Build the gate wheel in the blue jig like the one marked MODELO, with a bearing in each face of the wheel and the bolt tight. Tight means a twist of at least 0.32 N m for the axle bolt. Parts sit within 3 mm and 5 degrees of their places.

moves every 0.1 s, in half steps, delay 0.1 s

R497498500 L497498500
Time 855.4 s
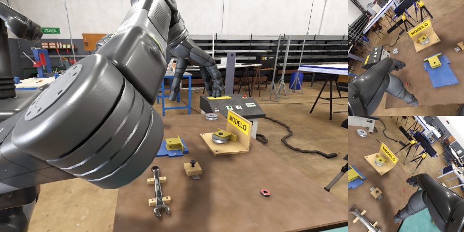C518 R512523368500600500590500543096t515488623i521606624m504606625r487607622l472604602e481512289 L461538447500600500410500457096t515512623i521394624m504394625r487393622l472396602e388515492

R496492498 L497492500
R496478498e503494506 L496478498e511504500
R494460497501500499500e502482509 L494460497501500499500e517500498
R493448498e500470508 L494448497e519490494
R496444498e497464511 L496446498e517482492
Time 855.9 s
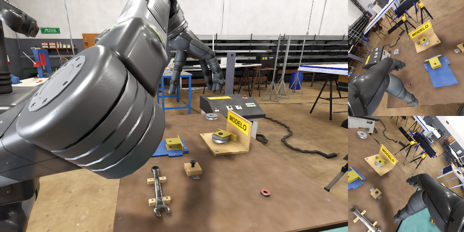C518 R511517368500600501591500543096t515488623i521606624m504606625r487607622l472604602e481511290 L461533447500600500410501457096t515512623i521394624m504394625r487393622l472396602e390515492

R497452500e498464510 L499454499500500500500e510482493
R500456500e497464506 L500458500e507478493
R500456500e496460504 L500454500e505472493
R500456500e494460503 L500454500e505472493
R499460499e496464504 L497460500e506476495
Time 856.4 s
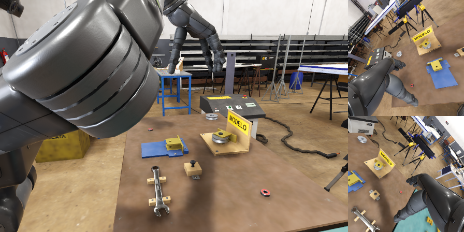C518 R511505368500600500590500543096t515488623i521606624m504606625r487607622l472604602e480501292 L461520447501600500410501457096t515512623i521394624m504394625r487393622l472396602e393509490

R499462501e498466504 L499462499e507480493
R499458501e498462504 L500460500e510478493
R500462500e497462503 L501462501e510480493
R500474500e500472500 L499474501e509490495
L499488499499500501500e513508496
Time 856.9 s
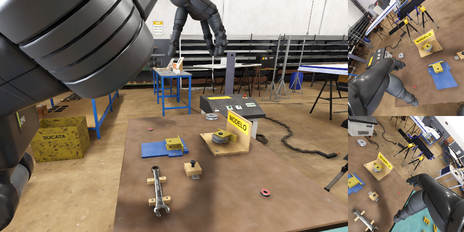C518 R511496368500600500591500542096t515488623i521606624m504606625r487607622l472604602e480492293 L461511447500600500410501457096t515512623i521394624m504394625r487393622l472396602e394504488

R497496500500500500500 L499496499
R499502499
hold
hold
hold
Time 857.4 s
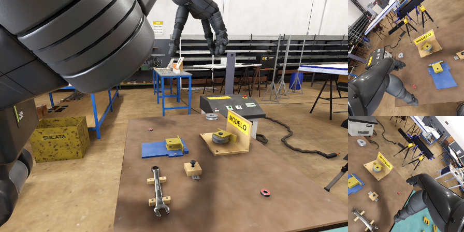C518 R512495368500600500591500542096t515488623i521606624m504606625r487607622l472604602e480490292 L461511447500600499410500457096t515512623i521394624m504394625r487393622l472396602e396505488

B500500497
B501500488
B502500477
B503500465
B503500454
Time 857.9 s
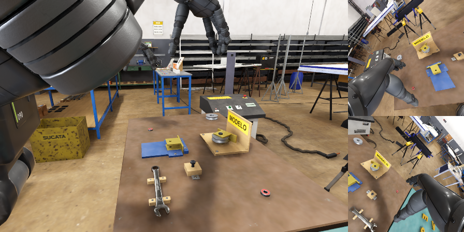C518 R512495361500600500593500537096t515488623i521606624m504606625r487607622l472604602e476490287 L467511442500600499407500463096t515512623i521394624m504394625r487393622l472396602e404505487

B504500444
B504500436
B505500429
B505500424
B505500422
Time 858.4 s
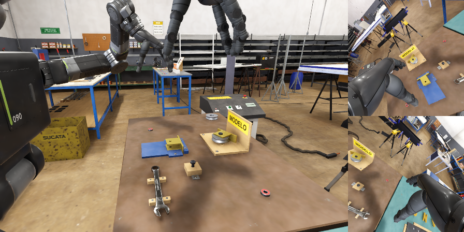C518 R510495333500600500599500516096t515488623i521606624m504606625r487607622l472604602e462490271 L483511422500600500401500483096t515512623i521394624m504394625r487393622l472396602e428505480

B506500419
B506501420
B505500423
B505500427
B505500434
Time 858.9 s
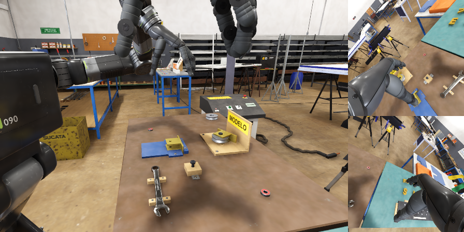C518 R499495297500600500599500488096t515488623i521606624m504606625r487607622l472604602e434490252 L498511391499600500401499512096t515512623i521394624m504394625r487393622l472396602e462505462

B504500441
B503500450
B503500460
B502500471
B501500484
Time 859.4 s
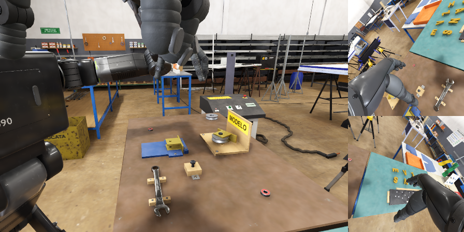C518 R485495276500600500595500469096t515488623i521606624m504606625r487607622l472604602e412490243 L502511368500600500405500531096t515512623i521394624m504394625r487393622l472396602e482504443

hold
hold
hold
hold
hold
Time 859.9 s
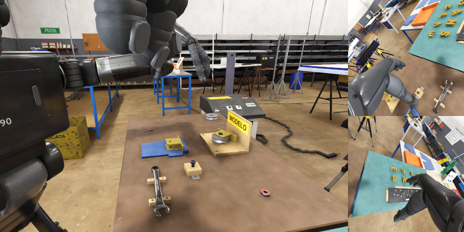C518 R484495275500600500595500467096t515488623i521606624m504606625r487607622l472604602e408490242 L503511366500600500405500532096t515512623i521394624m504394625r487393622l472396602e484504441

hold
Li499500500m500504500
Li498500500m500524497r500516501l500505502
Li496500500m501550480r500543492l502529507
Li495500500m502554456r502562465l506558491
Lm502533457r503547448l507558463
Lm501512474l505532455
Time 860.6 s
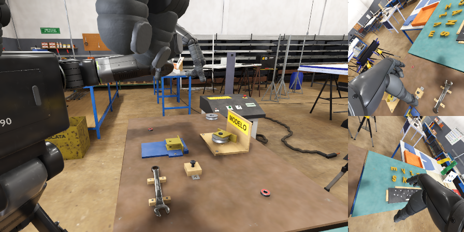C518 R484495275500600500595500467096t515488623i521606624m504606625r487607622l472604602e409490242 L503511366499600500405500532078t515512623i517394624m505445604r488439611l474429608e484505441

Ll501507470
Lm500501495l500499487
L499500501t500499501i500502501r500499496
L516520499t500493501i500507501m500500497e494498517
L538548497500502500500t500489501i500512501e487494533
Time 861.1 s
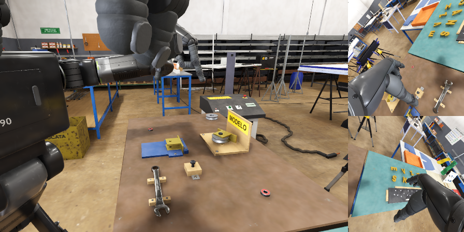C518 R484495275500600500595500467096t515488623i521606624m504606625r487607622l472604602e409490242 L503511366500600500405500532071t515512623i515397625m506456575r490460569l479461561e484505441

L555566498t500486501i500512497r500500499e490506531
L561574498500504500500i500511492
L560572497i500511485
L557572497499502499500t500499497i501511485
L555570495499502499500t500495493i501510491
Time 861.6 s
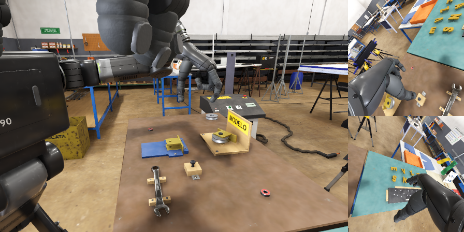C518 R484495275500600500595500467096t515488623i521606624m504606625r487607622l472604602e409490242 L516526365499600500406499534045t515496625i515417617m506456574r490460567l479461560e483508446

L555572495499504499500t500489485i500503496
L558570495t500489484i500503499
L557572497499502499500t500490489
L557572497499502499500t500497502i501507498m500500499r500500499l500499499
L558572495500504497500t500503501i500501500m501500500
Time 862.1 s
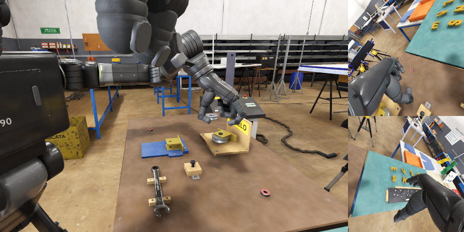C518 R484495275500600500595500467096t515488623i521606624m504606625r487607622l472604602e408490242 L531545364499600500407499536027t516483608i516426607m506456574r490460567l479461560e483518445

L558570495t501499498m500500501
L555570495499502499500t500499495m500500501
L557570497499502499500t500498497
L558570495t500497499
L558570495500504500500t501488497i502511496m500500498r500500499l500500499
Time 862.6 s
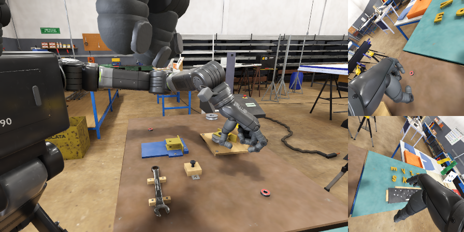C518 R484495275500600500595500467096t515488623i521606624m504606625r487607622l472604602e408490242 L546564363499600500408500539025t516482606i517428607m506456575r490460566l479461559e484527440

L557568494t501500500i500499500m500500499r500500501l500500501
L558570495499502499500t500501500r500500501
L555568495500502497500m500500501
L544564498500502497500
L530556497
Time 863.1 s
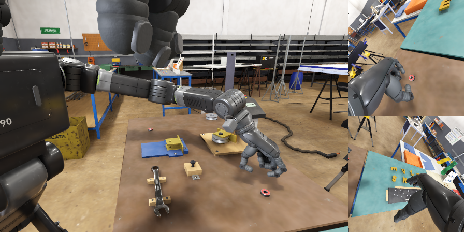C518 R484495275500600500595500467096t515488623i521606624m504606625r487607622l472604602e408490242 L561582362499600500409499541022t516479606i517427607m506456574r490460566l479461560e485534429

L516536499
hold
hold
L497498500
hold
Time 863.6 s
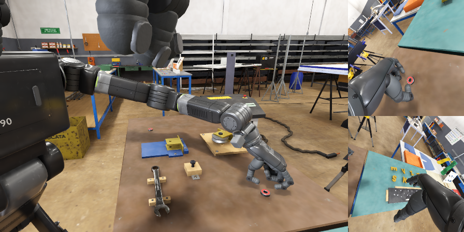C518 R484495275500600500595500467096t515488623i521606624m504606625r487607622l472604602e408490242 L565590361500600500409500542022t516479606i517427607m506456574r490460566l479461560e485537424

L497504500
L500516500
L500526500
L499528501
L499522501
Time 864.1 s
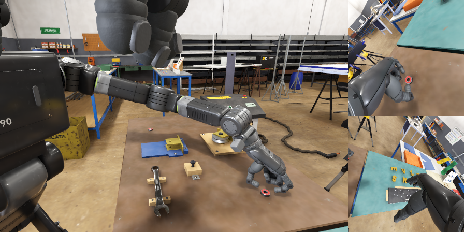C518 R484495275500600500595500467096t515488623i521606624m504606625r487607622l472604602e408490242 L566594361500600500409500542022t516479606i517427607m506456574r490460566l479461560e484539423

Le500500497
hold
L499496501
Lt501496500i501504500
hold
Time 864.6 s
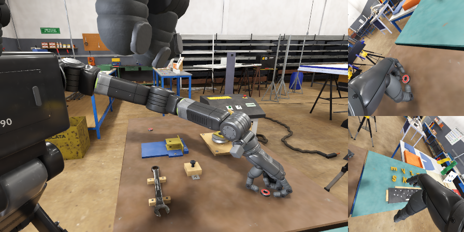C518 R484495275500600500595500467096t515488623i521606624m504606625r487607622l472604602e408490242 L566597361500600500409500542022t516479606i517427607m506456574r490460566l479461560e485539423

Li500505500
Lt500498500i500505500
hold
Lt500498500i500505500
Lt500497500i500505500
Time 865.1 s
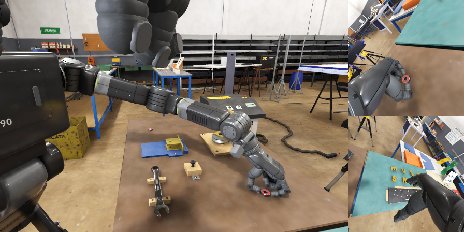C518 R484495275500600500595500467096t515488623i521606624m504606625r487607622l472604602e408490242 L566597361500600500409500542014t517474606i517434607m506456574r490460566l479461560e485539423

Li500502500
Lt500500499i500501499r500500499l500500499
Lt501498499i501503498m500500498r500500497l500500498
Lt501495498i501506497m500500497l501500497
Li501505498m500500497r500500497
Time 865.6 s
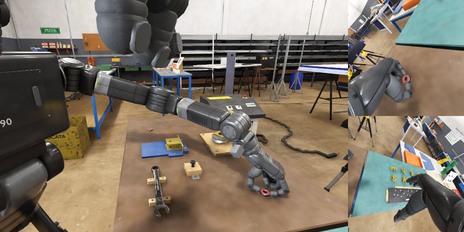C518 R484495275500600500595500467096t515488623i521606624m504606625r487607622l472604602e408490242 L566597361500600500409500542012t517473606i518436607m506456574r490460565l478460559e485539423

Lt500495499i501507498m500500497r500500497l501499497
Lm500500497r500500497
Lm500500497r500500497l500500498
Lt500495498m500500497r500500497l500500498
hold
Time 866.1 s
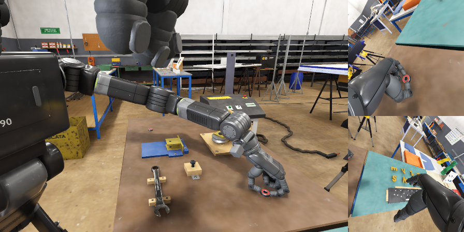C518 R484495275500600500595500467096t515488623i521606624m504606625r487607622l472604602e408490242 L566597361500600500409500542011t518472606i518436608m506456569r490460561l479460555e485539423

L499496501m500500497r500499497l500499498
L497466503500502500500
L496428504m500500497l500499498
L479416516499506499500m500499498r499499499
L458434531500514500500
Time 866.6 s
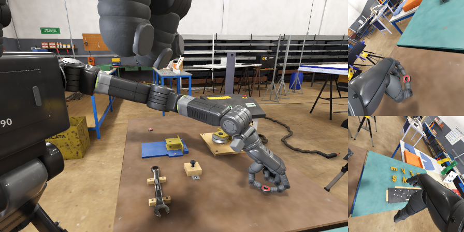C518 R484495275500600500595500467096t515488623i521606624m504606625r487607622l472604602e409490242 L566590361500600500409500542011t518472607i518436608m506456565r491459557l479459552e485536425

L433464551499522501500
L418484562499528501500r500499499e468496608
L408498571499530501500e458496614
L405500571501532501500e451492607
L402500571500534503500e445494602
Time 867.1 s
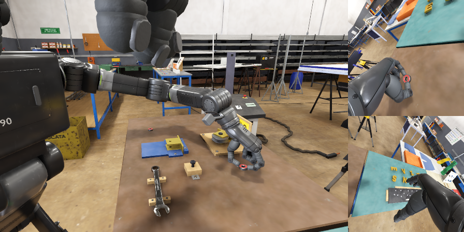C518 R484495275500600500595500467096t515488623i521606624m504606625r487607622l472604602e408490242 L550581373501600500419501558011t518471607i518436608m506455563r490458556l478458551e479534449

L404498569499534501500e442488594
L404500569500532503500e437482591
L404500569500532503500
L402500571500532503500
L405498571499532501500
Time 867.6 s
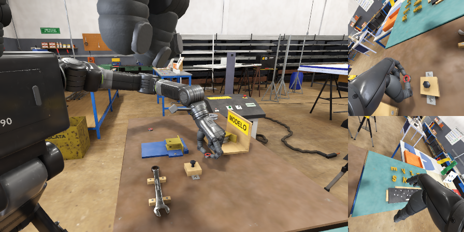C518 R484495275500600500595500467096t515488623i521606624m504606625r487607622l472604602e409490242 L526582391500600500438500579011t518471607i518436608m506455563r490458556l478458551e464530473

L405498571499532501500
L405498568500532500500
L404500569501534501500
L404498569500534503500
L404498569500532503500
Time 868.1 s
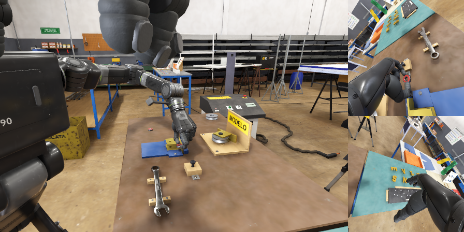C518 R484495275500600500595500467096t515488623i521606624m504606625r487607622l472604602e409490242 L500582411501600500465500594011t518471607i518436608m506455563r490458556l478458551e440517491

L405500568499532501500
L414508563499530501500
L427516553499524501500
L452538536501516501500
L475556517501508501500
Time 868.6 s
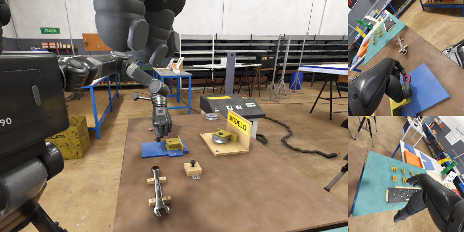C518 R484495275500600500595500467096t515488623i521606624m504606625r487607622l472604602e409490242 L480583425500600499487501599011t518471607i518436608m506455563r490458556l478458551e426506496

L493548504
hold
L501502499
hold
hold
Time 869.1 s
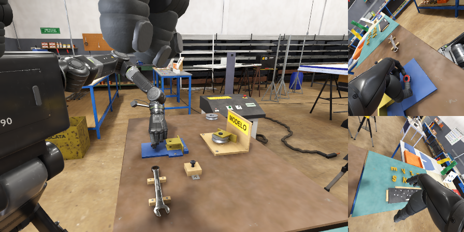C518 R484495275500600500595500467096t515488623i521606624m504606625r487607622l472604602e409490242 L477592427500600500491500600011t518471607i518436608m506455563r490458556l478458551e427507496

hold
hold
L500496497
Lt498495497m500500499
hold
hold
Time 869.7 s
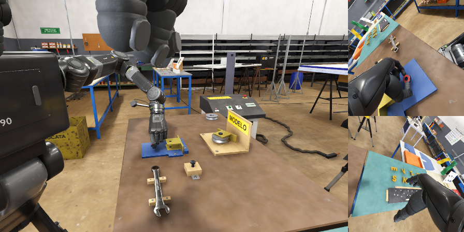C518 R484495275500600500595500467096t515488623i521606624m504606625r487607622l472604602e409490242 L477591427500600500491500600011t517471607i518436608m506455563r490458556l478458551e427507496

L501502499
L501508499
L500512500
L500512500t500497498i501506497
L500508500t500499499i500502499
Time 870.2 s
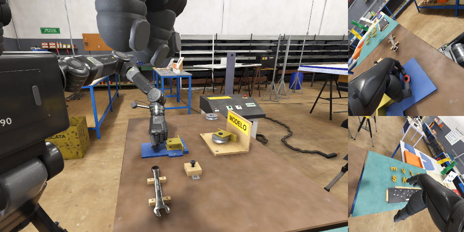C518 R484495275500600500595500467096t515488623i521606624m504606625r487607622l472604602e409490242 L478594427500600500491500600011t517471607i518436608m506455562r490458556l478458551e428508496

Lt500501500i500499500
Lt500502500
Lt500503500i500498500
Lt500503500i500497500
Lt499505500i499494500m500500502r500501501l500501501
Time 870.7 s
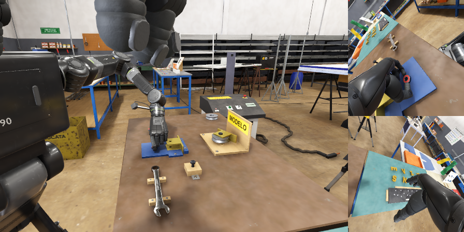C518 R484495275500600500595500467096t515488623i521606624m504606625r487607622l472604602e409490242 L478594428500600500491500600014t517474606i517434608m506455562r490458556l478458551e428508495

Lm500501506r500503503l500501504
Lt500502500i499497499m500501509r500502506l500501503
Li500499499m500501507l501501506
Lm500500505r500500503
Lm500500503r500500502l501501504
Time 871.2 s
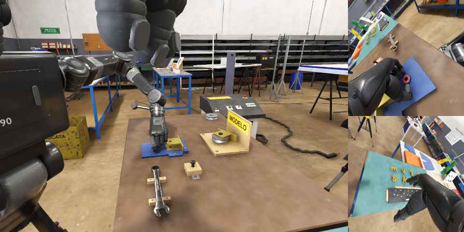C518 R484495275500600500595500467096t515488623i521606624m504606625r487607622l472604602e409490242 L478594428500600500491500600020t516478606i517429608m506457572r490460562l479460557e428508495

Lr500500502l500500502
Lr500500502l500500501
Lm500500501r500500502
Lr500500502
L500484497
L500462497
L499444499e477488505
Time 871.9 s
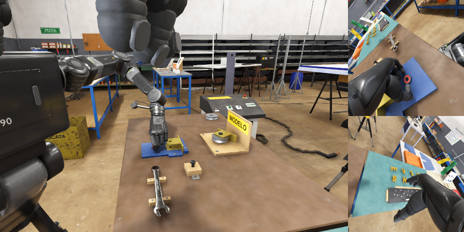C518 R484495275500600500595500467096t515488623i521606624m504606625r487607622l472604602e409490242 L478591427500600500491500600020t516478606i517429608m506457574r490460566l479461559e427507496

L499436499e474490505
L500448500
L499474499
hold
hold
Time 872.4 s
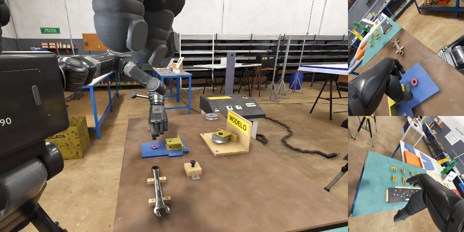C518 R484495275500600500595500467096t515488623i521606624m504606625r487607622l472604602e409490242 L478581427500600500491500600020t516478606i517429608m506457574r490460566l479461559e423505496

hold
hold
B497506500
B491515499
B485526499
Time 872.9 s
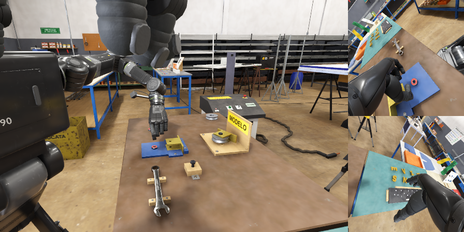C518 R484495275500600501595500467096t515488623i521606624m504606625r487607622l472604602e408490243 L478581428500600500491500600020t516478606i517429608m506457574r490460566l479461559e423505497

L497500511 B479536499
B474545499
B471552499
B469556499
B467558498
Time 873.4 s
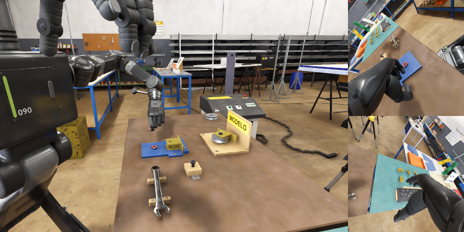C518 R478495301500600500594500467096t515488623i521606624m504606625r487607622l472604602e404490266 L473582454500600500491500600020t516478606i517429608m506457574r490460566l479461559e419505519

B468556498
B469554498
B472550499
B476543499
B481533499
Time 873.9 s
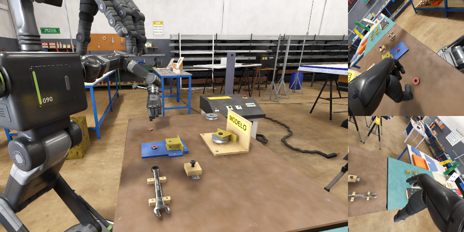C518 R471494336500600500594499466096t515488623i521606624m504606625r487607622l472604602e396490303 L467582488500600499492501600020t516478606i517429608m506457574r490460566l479461559e413505557

B486524499
B492513500
hold
hold
hold
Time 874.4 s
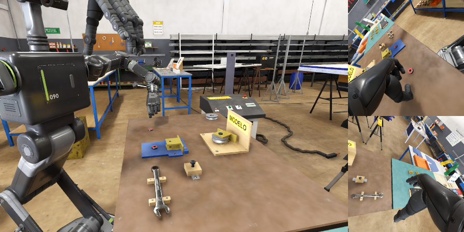C518 R470495342500600500594500466096t515488623i521606624m504606625r487607622l472604602e394491310 L465582495500600500492500600020t516478606i517429608m506457574r490460566l479461559e412505565

hold
hold
hold
hold
hold
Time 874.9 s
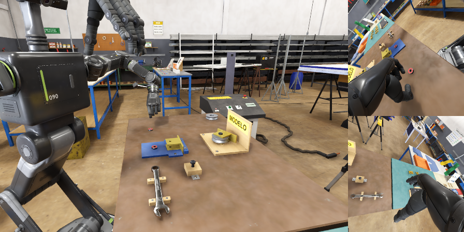C518 R470495343500600500594500466096t515488623i521606624m504606625r487607622l472604602e394490311 L466582495500600500492500600020t516478606i517429608m506457574r490460566l479461559e412505564

hold
L501496486t500502500i500499500
L501498472
L501512450i500499500
L503530438500498500500
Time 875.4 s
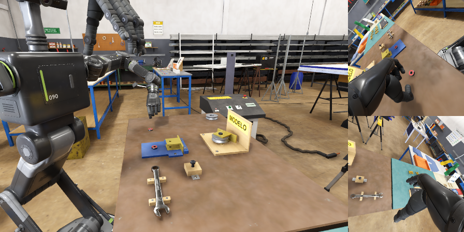C518 R470495342500600500594500466096t515488623i521606624m504606625r487607622l472604602e394490311 L466582491500600500492500600022t516479606i517428608m506457574r490460566l479461559e413506564

L501540445
L500538465
L499524484
hold
hold
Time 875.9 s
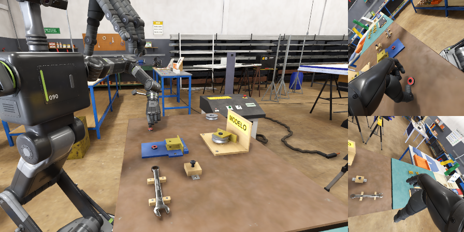C518 R470495342500600500594500466096t515488623i521606624m504606625r487607622l472604602e394490311 L466590482499600500491500600023t516480606i517427608m506457574r490460566l479461559e422513562

L499498499
hold
L499506499501500499500
L500520500
L500528500
L499530501
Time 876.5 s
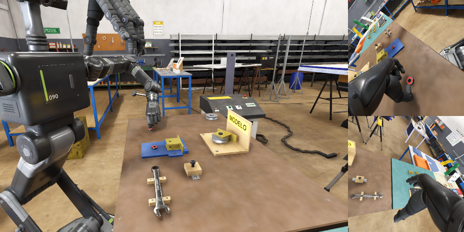C518 R470495342500600500594500466096t515488623i521606624m504606625r487607622l472604602e394490311 L466593482500600500491500600023t516480606i517427608m506457574r490460566l479461559e423514561

L499520501
L500510500
hold
hold
Lt501495500i501505500
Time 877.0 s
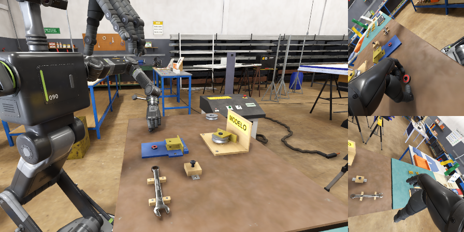C518 R470495342500600500594500466096t515488623i521606624m504606625r487607622l472604602e394490311 L466597482500600500491500600023t516480606i517427608m506457574r490460566l479461559e424515561

hold
Li500505500
Lt500498500i500505500
Lt500498500i500505500
Lt500498500i501505500
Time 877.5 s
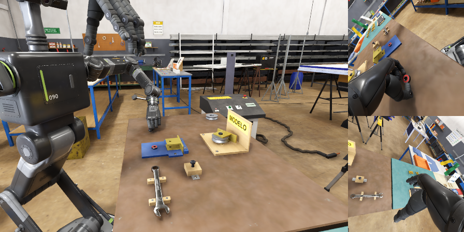C518 R470495342500600500594500466096t515488623i521606624m504606625r487607622l472604602e394490311 L466597482500600500491500600014t517474606i517434608m506457574r490460566l479461559e424515561

L499498499t500497500i500505500
Lt500500499i500501499
Lt500498498i500503498m500500498r500499499l500500499
Lt500495498i501505497m500500497r500500497l500500497
Lm500500497l501500497
Lt500494498i501507497m500500497r500500497
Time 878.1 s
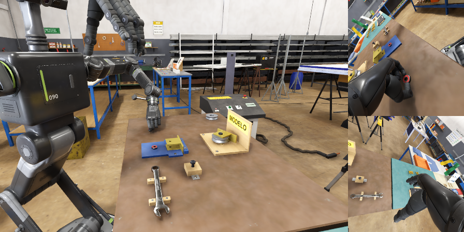C518 R470495342500600500594500466096t515488623i521606624m504606625r487607622l472604602e394490311 L466597482500600500491500600011t517473606i518437608m506457573r490460565l478460558e424515561

Lm500500497r500500497l501499498
Lm500500497l500500498
Lm500500497r500500497l500500498
L499494499m500500497l500500498
L501464499m500500497r500499497l500499498
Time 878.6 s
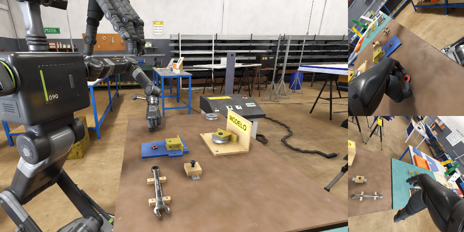C518 R470495342500600500594500466096t515488623i521606624m504606625r487607622l472604602e394490311 L466596482500600500491500600010t517471606i518436608m506456567r490460560l479460554e424515561

L507432502500496500500
L526432514500488500500m500499497l500499498
L547454525500478500500r499499499
L572478537500470500500
L586490543500464500500
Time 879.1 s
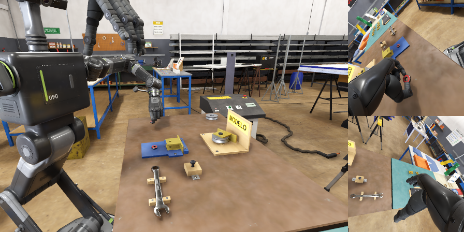C518 R470495342500600500594500466096t515488623i521606624m504606625r487607622l472604602e394490311 L471585485500600500483500599011t517471607i518436608m506456563r490459557l478459552e421511562

L591498546500460500500r500499499l500499499
L590498548501460499500
L589498546501460499500
L589498546501460499500
L590498548500460497500
